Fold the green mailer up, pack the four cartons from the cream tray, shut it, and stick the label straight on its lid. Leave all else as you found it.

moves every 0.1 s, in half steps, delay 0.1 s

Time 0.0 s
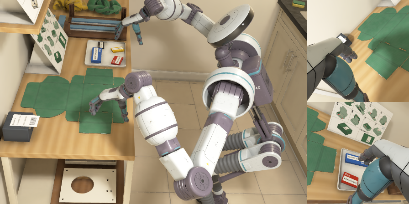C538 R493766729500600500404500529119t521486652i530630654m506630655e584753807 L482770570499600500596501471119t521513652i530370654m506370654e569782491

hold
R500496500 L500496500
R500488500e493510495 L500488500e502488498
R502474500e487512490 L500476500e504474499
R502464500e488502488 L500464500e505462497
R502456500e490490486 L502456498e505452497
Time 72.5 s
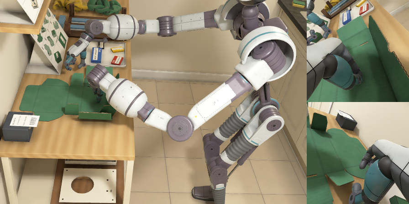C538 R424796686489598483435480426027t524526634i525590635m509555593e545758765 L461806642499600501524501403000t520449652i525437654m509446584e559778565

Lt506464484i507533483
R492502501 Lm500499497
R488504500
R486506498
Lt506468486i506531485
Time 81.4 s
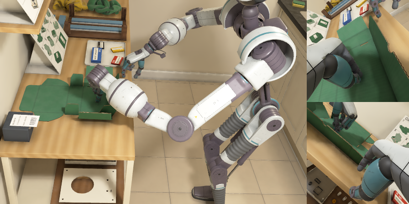C538 R496803695481598493407480468028t521525653i522592655m509555593e591760805 L461806642499600501524501403000t516448652i525437654m509445583e559778565

R428504482499500504500t500501500i500499500m500500501 Lt510465484i507534483m500500499
R431504475500500502500t500497501m500500501 Lm500500496
R437496465503500494500i499508501m500500502 Lt507489497i502510496
R442490456505500485500i499505501e422508445 Lt506502501i500498500m500500502
R448482445508500477500t500499500i499504501 Lm500500506
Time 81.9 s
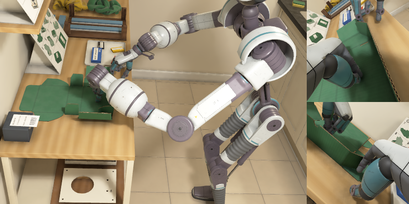C538 R480803689482598494407481468025t522526653i522589655m509555593e578765794 L461806642499600501524501403000t515447652i526438654m509445582e559778565

R459482441508500475500 Lt509471488i505527487m500500504
R480484438508500477500 Lt510465484i506534483m500500498
R497490443507500483500
R506496448i500500499 Lt510477491i504523490m500500496
R512502451 Lt507503502i499496501m500500499
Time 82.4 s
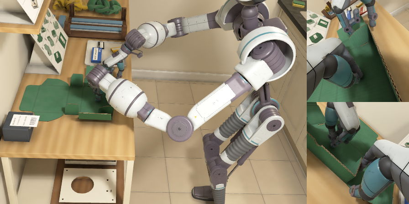C538 R476798675499600499405499467027t522526653i521592655m509554593e561766779 L461806643499600501524501403000t514445652i526439654m509446583e559778565

R516504454i500499499 Lm500500504
R518504454 Li499497501m500500507
R517504460i500499500e487506478 Lt509480493i503519492m500500505
R516506466i500499500 Lt509479492i503520491m500500499
R507504481 Lt508489497i501511496
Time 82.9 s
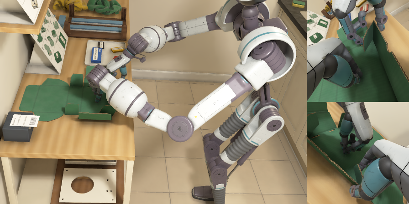C538 R481798664499600500405499467027t521526653i522591654m509554593e558769773 L461806642499600501524501403000t515446652i526437655m509446588e559778565

R499498494500500498500 Lt508485495i501516494
R478464509i500499500 Lt508483494i501517493m500500498
R460436520500498498500 Lt508502501i499498500m500500499
R452430523500488500500 Lt508503502i499497501m500500503
R452444519500476500500 Lm500500505
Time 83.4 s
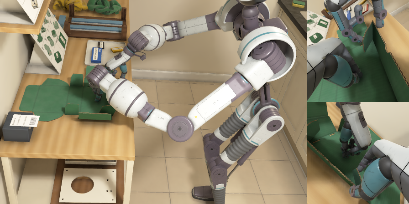C538 R478789665500600500406500466027t522525653i522591654m509554593e555764773 L461806643499600501524502403000t513447652i525438654m509446585e559778565

R451468514500466500500 Lt510475490i504523489m500500502
R447486514500462498500 Lt509488497i502511496m500500498
R445498513500462498500 Lt509490497i502509496
R445500513498460500500 Lt509483494i502517493m500500498
R445498513498460500500 Lm500500498
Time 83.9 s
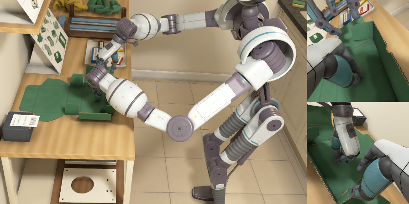C538 R466783669500600501420500440027t522525653i522590654m509554593e551757775 L461806643499600501524502403000t514446652i527438654m509446586e559778565

R447498512498460500500 Lt509479492i501521491m500500498
R446498509500460500500 Lt506507503i493490503m499500500
R442506509500462498500 Lm500501503
R434508506499462496500 Lt508509504m500501505
R431512499499460496500 Lm500500506
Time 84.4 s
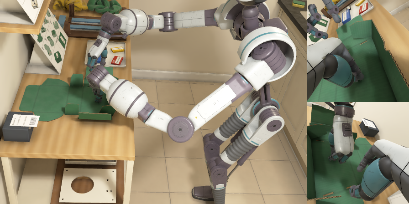C538 R453782672500600500446500416027t522525653i522590654m509554593e544752768 L461807642499600500524500403000t512441650i527446652m508446586e560778564

R430512497499460496500
R430514497499460496500 Lm500500503
R430514497501462496500 Lm500500502
R432512497501462496500
R432512495501462496500
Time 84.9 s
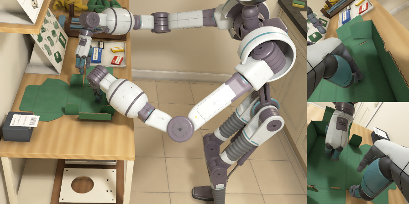C538 R437783671504600499478500403027t522525653i522590654m509554593e531746749 L461807642499600500524500403000t512441650i527446652m508446592e559778564

R438512496501464496500 Lm500500501
R458510497500476498500
hold
hold
hold
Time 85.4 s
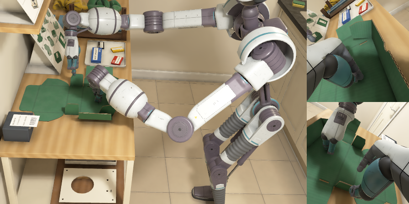C538 R428784670507600499499500400027t522525653i522590654m509554593e523738734 L461807642499600500524500403000t512441650i527446652m508446592e559778564

R494506501
hold
hold
R494508499
hold
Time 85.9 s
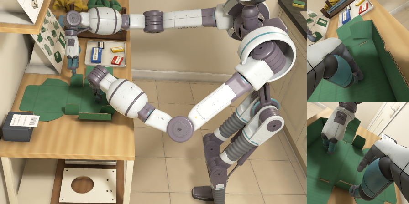C538 R428784670506600500498500400027t522525653i522590654m509554593e523738734 L461807642499600500524500403000t512441650i527446652m508446592e559778564

hold
hold
R494518501t500502500i500499500
R494528501t500506500i501496500
R494536501
R492532499t499505500i500496500
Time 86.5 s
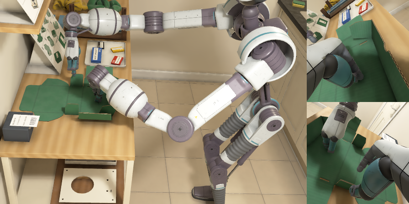C538 R428787670506600500498500400022t522529653i522588654m509554593e524740733 L461807642499600500524500403000t512441650i527446652m508446592e559778564

R494534501t500504500i500496500
R494534501t500504500e501502496
R494534501t500505500i500496500e501502496
R494532499i500496501e501506496
R496536499t500505500
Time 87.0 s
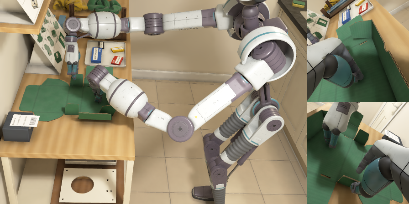C538 R427794671506600500498500400013t522536653i523583655m509554593e524741732 L461807642499600500524500403000t512441650i527446652m508446592e560778564

R494534499t500505500i501495500
R494522501t500505500i501493500
R494512499t500505500i501493500
Rt500505500i501494500
Rt500505500i501493500
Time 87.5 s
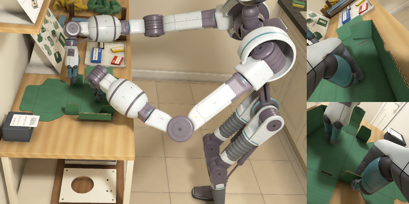C538 R427798671506600500498500400002t522543654i524574655m509554593e524742731 L461807642499600500524500403000t512441650i527446652m508446592e560778564

Rt500505500i501493500
Rt500505500i501493500
Rt499506499
Rt500508497i501490496m500500499
Rt501516494i502483493m500499496
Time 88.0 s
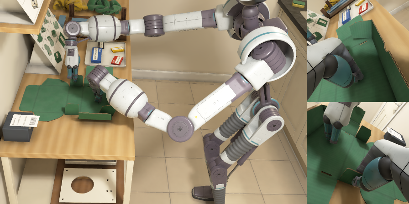C538 R427798670506600500498500400000t522547654i525567656m509554593e524742731 L461807642499600500524500403000t512441650i527446652m508446592e560778564

Rt503524490i504478490
Rt503526489i504481491m500500496
Rm500500496
Rt503523491i504479490m500500496
Rt503521492m500500496
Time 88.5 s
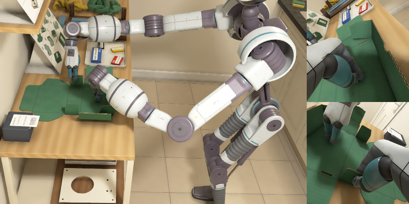C538 R427799670506600500498500400000t522549652i525566655m509554587e524742731 L461807642499600500524500403000t512441650i527446652m508446592e560778564

hold
R496500501i503477490m500500496
hold
Rm500500496
hold
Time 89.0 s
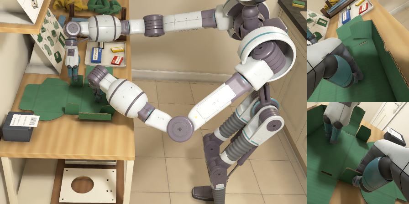C538 R427798671506600500498500400000t523549653i527566655m509554581e525742732 L461807642499600500524500403000t512441650i527446652m508446592e560778564

Rm500501498
hold
R498500500
R502498500502500502500
R508494501501500506500
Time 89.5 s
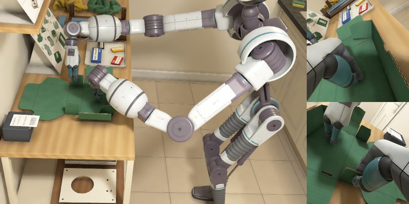C538 R428798671505600500498500400000t523549653i527566655m509555579e525743733 L461807642499600500524500403000t512441650i527446652m508446592e560778564

R512492502499500508500
R520490503499500508500
R524490502498500510500
R530490503498498512500
R534492503498498514500
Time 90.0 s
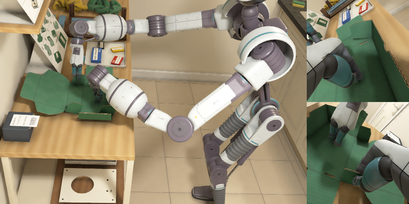C538 R433795671495600500498500400000t522549653i527566655m509555579e531749746 L461807642499600500524500403000t512441650i527446652m508446592e560778564

R536496502498500514500t504521492m500501500
R536500502498500514500
R536504502498498512500e534518554
R538508502500498512500
R536512502500500512500
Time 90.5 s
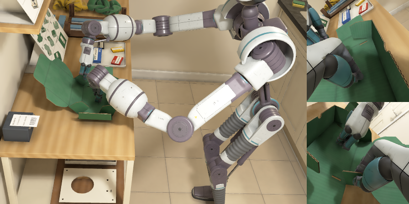C538 R441795672481598499498499400000t521550652i527566655m509556579e540755760 L461807642499600500524500403000t512441650i527446652m508446592e559778564

R534516501498500512500
R530520501498498512500t506521492
R528522503498498510500
R526524500500498510500
R524526502500500510500
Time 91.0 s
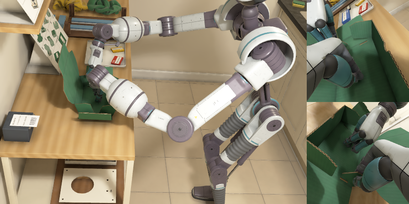C538 R448798672469595498498497400000t521550652i527566655m509556579e548760769 L461807642499600500524500403000t512441650i527446652m508446592e559778564

R520526499499500508500
R516526501t508521492
R510522500500498498500
hold
hold
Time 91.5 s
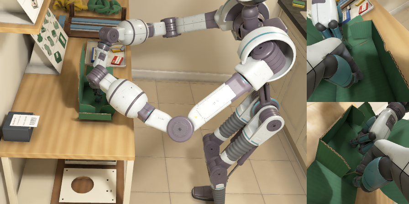C538 R452801673465594497498496400000t521550652i527566655m509556579e552762772 L461807642499600500524500403000t512441650i527446652m508446592e559778564

R500512498
hold
Rt509525490i503473487
Rt509531485i504466482
Rt510532485
R498516500t511533485
R498522500
R498528500
R498534500
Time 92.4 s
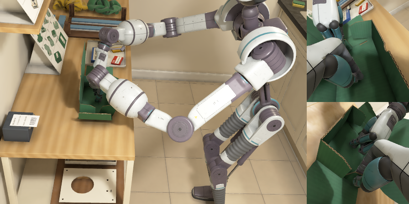C538 R452801673465594497498496400000t521550652i525566655m509556579e552762772 L461807642499600500524500403000t512441650i527446652m508446592e559778564

R498534500
Rt505532485i506465482
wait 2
R496534499
L499510496t509510504i498487504
L499470492501496496500t507520505i497478505
L505432481500488498500t506524504i495470504
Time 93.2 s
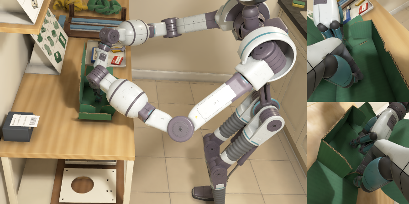C538 R452801673464593497498496400000t519550652i525566655m509556579e552763772 L462807641499600500524500403000t512442650i527444652m508446592e559778564

L514404462500476500500t507530504i495466503
L527412448500468500500t506523500i497476499
L532422440500462498500i499488498
L530430440500462498500
L526440441502462498500
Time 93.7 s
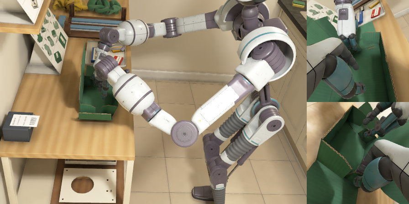C538 R452801672465593497498496400000t520550652i525566655m509556579e552763772 L468784631499600500547500412029t521476653i522408655m508446593e565776551

L523458445504462499500
L519476446506462499500
L516492450508462501500
L516500452510464502500
L516500452510464502500
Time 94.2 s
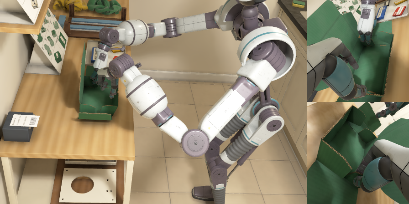C538 R452801672465593497498496400000t520550652i525566655m509556579e552763772 L474775617498600505573505432031t521478653i522407655m508446593e576779540

L516500452510464502500
L514502452508462501500e550522482
L514502452508462501500e549524486
L514502452508464499500
L514502450510464500500
